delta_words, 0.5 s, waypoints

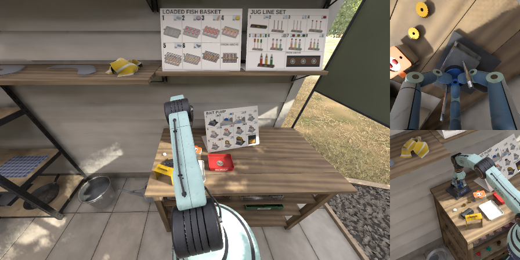R -92 642 781, 0 100 0, -22 0 98, 12, tips 0 -14 132, 13 7 132, -11 7 132. Base. Head -90 38. Camera 718, 0 61 79, 100 0 0

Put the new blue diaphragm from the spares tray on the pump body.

R down 13 close 12t500501499i498499499m502499499 B500500500
